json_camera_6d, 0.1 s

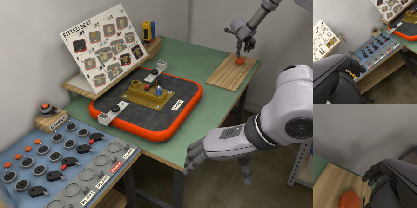R 498 -298 1680, 3 79 62, 73 -44 52, 68, tips 15 5 125, 24 88 125, 5 89 125, -11 40 66, -27 38 59. L 133 138 607, -1 83 56, 87 28 -40, 96, tips 15 12 123, 26 -105 124, 5 -106 125, -16 -106 122, -40 -102 103. Base. Camera 893, -3 -79 -62
{"right": {"position": [0.498, -0.298, 1.680], "rotation": [-0.681, -0.434, 0.589, 0.731, -0.440, 0.521], "gripper": 0.068, "thumb": [0.015, 0.005, 0.125], "index": [0.024, 0.088, 0.125], "middle": [0.005, 0.089, 0.125], "ring": [-0.011, 0.040, 0.066], "little": [-0.027, 0.038, 0.059]}, "left": {"position": [0.133, 0.138, 0.607], "rotation": [0.487, -0.482, 0.729, 0.873, 0.279, -0.399], "gripper": 0.096, "thumb": [0.015, 0.012, 0.123], "index": [0.026, -0.105, 0.124], "middle": [0.005, -0.106, 0.125], "ring": [-0.016, -0.106, 0.122], "little": [-0.040, -0.102, 0.103]}, "base": [0.000, 0.000, 0.000]}

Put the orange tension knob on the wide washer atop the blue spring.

{"right": {"position": [0.496, -0.292, 1.688], "rotation": [-0.681, -0.435, 0.589, 0.731, -0.440, 0.521], "gripper": 0.068, "thumb": [0.015, 0.006, 0.124], "index": [0.024, 0.088, 0.125], "middle": [0.005, 0.088, 0.126], "ring": [-0.011, 0.040, 0.066], "little": [-0.027, 0.038, 0.059]}, "left": {"position": [0.133, 0.138, 0.607], "rotation": [0.487, -0.482, 0.729, 0.873, 0.279, -0.399], "gripper": 0.096, "thumb": [0.015, 0.012, 0.123], "index": [0.026, -0.105, 0.124], "middle": [0.005, -0.106, 0.125], "ring": [-0.016, -0.106, 0.122], "little": [-0.040, -0.102, 0.103]}, "base": [0.000, 0.000, 0.000]}
